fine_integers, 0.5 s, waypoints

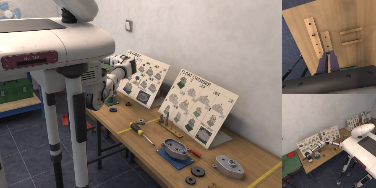R 521 548 55, 0 0 -100, 100 0 0, 8. Base. Camera -163 -849 753, 56 71 -43, 80 -60 6
52085,54808,5459,-22217,-22211,8,796,0,0,0

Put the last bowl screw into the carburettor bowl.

54393,45358,19156,-22219,-22216,32,543,-3,-11,-4
